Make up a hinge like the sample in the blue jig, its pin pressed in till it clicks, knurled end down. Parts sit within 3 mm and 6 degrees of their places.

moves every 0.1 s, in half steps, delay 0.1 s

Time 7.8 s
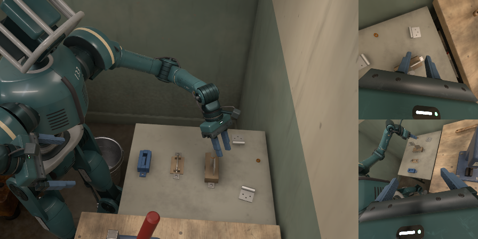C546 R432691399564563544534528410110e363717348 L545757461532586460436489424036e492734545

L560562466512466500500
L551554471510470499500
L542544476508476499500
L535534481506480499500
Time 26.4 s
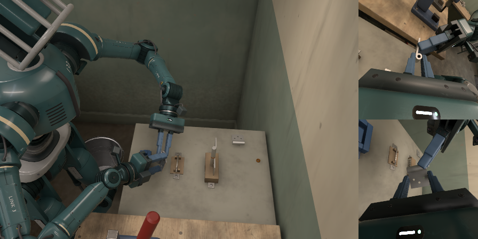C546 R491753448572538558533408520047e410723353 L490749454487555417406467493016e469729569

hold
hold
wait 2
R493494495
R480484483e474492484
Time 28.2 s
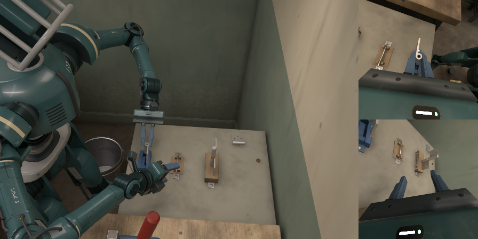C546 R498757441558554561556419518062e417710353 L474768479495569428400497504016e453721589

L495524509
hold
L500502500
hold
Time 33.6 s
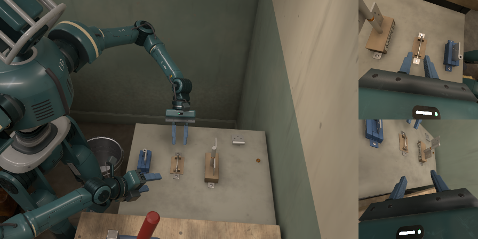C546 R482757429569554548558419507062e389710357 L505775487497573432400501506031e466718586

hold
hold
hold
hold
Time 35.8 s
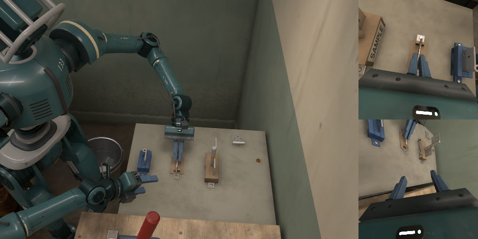C546 R481757428570554547559419506062e383710359 L504787478495573432400501508006e470726577

hold
hold
R489502508500506512500 L500478502500498502500
R477502519500514526500 L498456502501494506500
R466502527501522536500 L490452502503482519500
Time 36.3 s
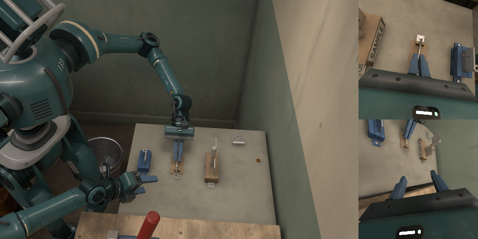C546 R480757429569556546561421505062e383710359 L504786478495573432400500508005e470725578

R459504530500526542500 L484464502505468533500
R455504534499528548500 L479476505506458541500
R452504535498528552500e558476519 L477482503507454546500
R452502535501528551500 L475484504507454546500
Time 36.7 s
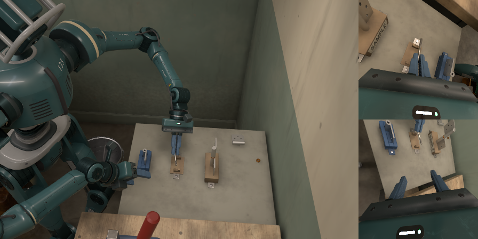C546 R471758435556575535582443492062e390710361 L501778478494574433403480487005e470721580

R452502535499528550500 L477484505507454546500
R455502534499526546500 L477484505507454546500
R459502530500524540500 L475484502507454548500
R464500525501520535500 L475484502507454548500
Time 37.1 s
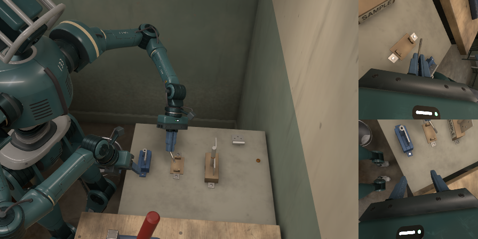C546 R461758443532591526593475474062e402706366 L496774479491575435425452455005e470719582

R470498522500516530500 L477484503507454546500
R477500519500514524500 L477484503507454546500
R482500515499510518500 L477484503507454546500
R489500508501506510500 L475484502507456546500
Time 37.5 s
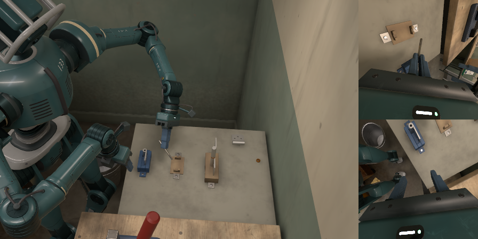C546 R455758448514596523592496461062e408705371 L491771480488575435464435433005e469717584

L475484502507454546500
L477484503507454546500
L477484503507454546500
L477482503507454546500
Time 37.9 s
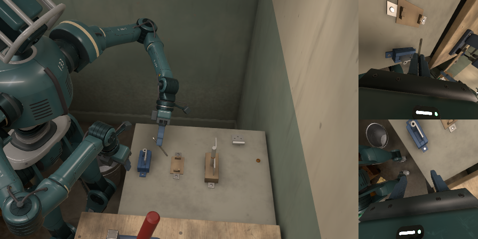C546 R453758449510597523591500459062e409705372 L486768480485574434510435425005e468715586

L475482502507454546500
L477484503507454548500
L477484503507454546500
L477484503507454546500
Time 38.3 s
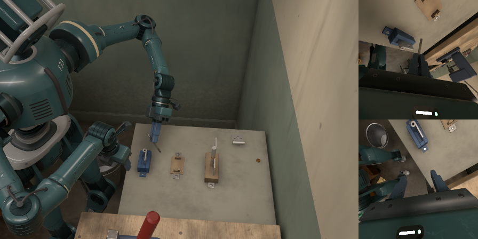C546 R453758449510597523591500459062e409705372 L481764481483572432555450433005e466712589

L475484502507454546500
L477486503508458544500
L481486503506462539500
L484490502505466533500
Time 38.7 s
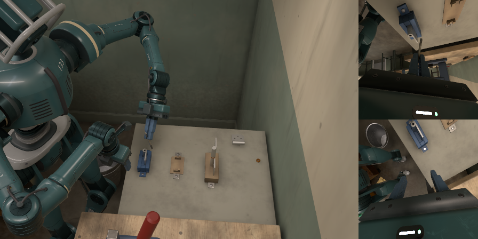C546 R453758449510597523591500459062e409705372 L476761482483570430586476455005e464710591

L486494502504472529500
L490506501503480521500
L494514501502486512500
L496512499501492506500
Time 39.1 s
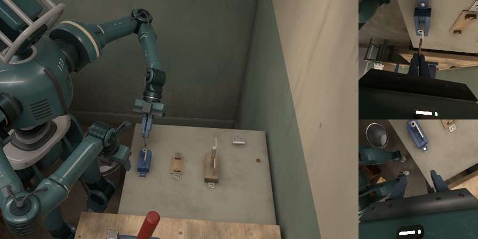C546 R453758449510597523591500459062e409705372 L473760482483568429596496473005e463708592

hold
hold
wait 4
L502506500500500502500
L502512500
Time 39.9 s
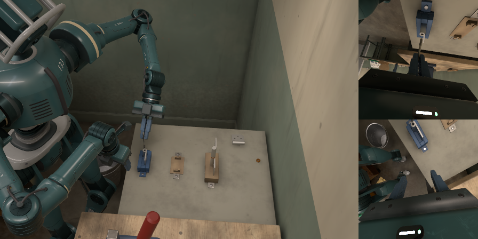C546 R453758449510597523591500459062e409705372 L472761482484568429597499477005e463709592

L502516500
L502516502500498500500
L500516502
L500516500
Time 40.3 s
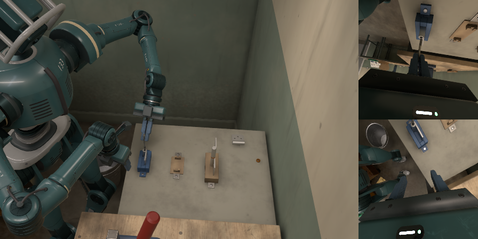C546 R453758449510597523591500459062e409705372 L473764482483568428597500477005e463710592

L500520500e505502495
L500524500
L500522500
L500518500
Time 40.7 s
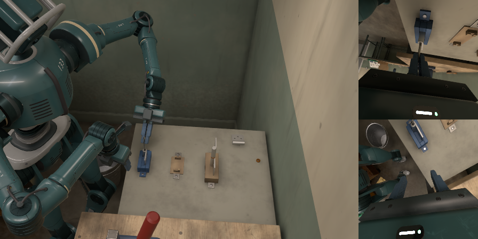C546 R453758449510597523591500459062e409705372 L473768482484568428597500478005e464710591

L500514500
L500510500502500500500
hold
hold
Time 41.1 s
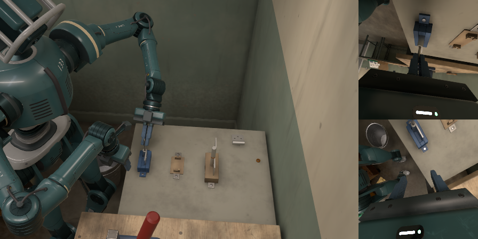C546 R453758449510597523591500459062e409705372 L473771482484568428597500478005e464711591

L500500500500500500500
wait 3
L500500500500500500524
hold
hold
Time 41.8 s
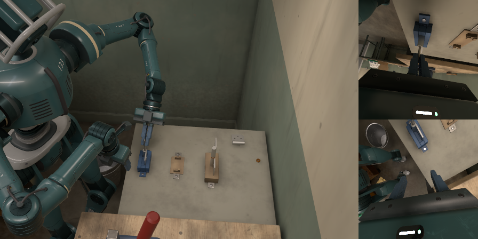C546 R453758449510597523591500459062e409705372 L473771482484568428597500478010e464711591

hold
hold
hold
R502500500500500500460
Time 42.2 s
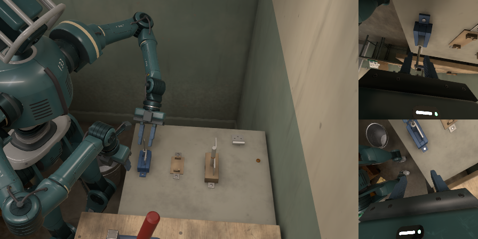C546 R453758449510597523591500459062e409705372 L473771482484568428597500478029e464711591

R511498520500500500460 L506484513500502498500
R523498546500500500460 L514464530503502496500
R534496570498500500460 L537448534508512485500
R544496585498500500461 L565438526512524472500
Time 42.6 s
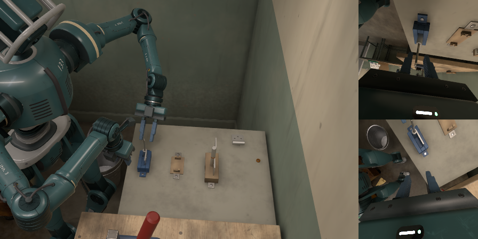C546 R457758455510597523591500459034e413705375 L475766486484569430597498476029e462708593

R547496590 L589440511518532458500
R546496586 L601446503521538453507
R537496574 L603458499524540449500
R533498566 L605466500522540449500
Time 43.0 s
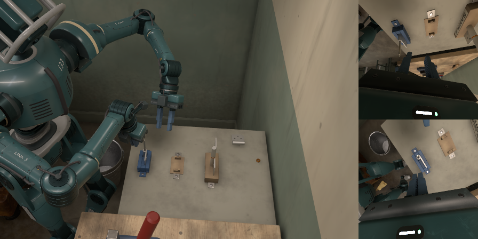C546 R466757473510597522591500459000e427705391 L494754488492582443584475452036e466707590

R523508546500500500500 L606478498522538449500
R516518529 L607486498522538449500
R508516513 L606498498524538447500
L606508498524538447500e528500460
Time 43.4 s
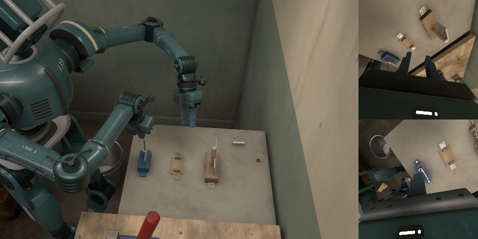C546 R470759482509597522591500459000e432706402 L516749488509590457554459426036e475709579

L606518496522538449500
L608526496522540449500
L608538496522540447500
L608548494522540447500
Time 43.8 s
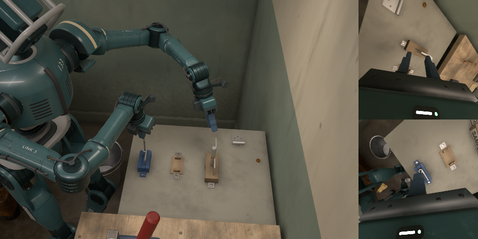C546 R471759482510597522591500459000e433706403 L538753487532589466515460409036e481710571

L604560493522538447500
L600566493522538449500
L590568493519534454500
L582566494516530458500
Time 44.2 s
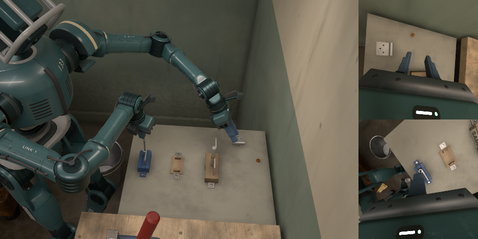C546 R471759482510597522591500459000e433706402 L560765486553578468477477405036e483715563

L567560496514526464500
L555554496513524470500
L545544497510518475500
L535536495507514481500
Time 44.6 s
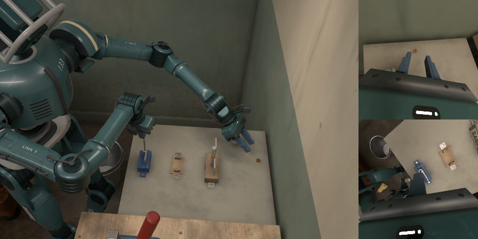C546 R471759482510597522591500459000e433706402 L573776485565568465457495410036e484721556

L521522497504508488500
hold
hold
hold
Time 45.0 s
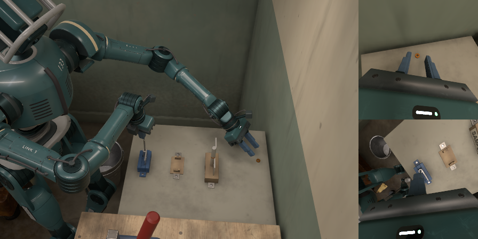C546 R471759482510597522591500459000e433706402 L577780485568564464452501412036e484724551

hold
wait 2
R500506500502498500500 L511516494
R500512500 L520532489500502500500e506506458
R500516498502498500500 L523538483e506506448
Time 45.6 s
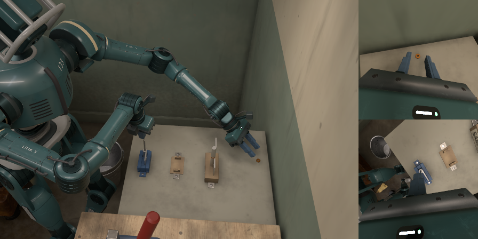C546 R470760482509597523591501460000e432707402 L578782484567564464452500412036e485724550

R498516500 L522530487500500498500e503508452
R498516500 L516524490
R500514500 L511516496500500500474
R500518498 L507510497
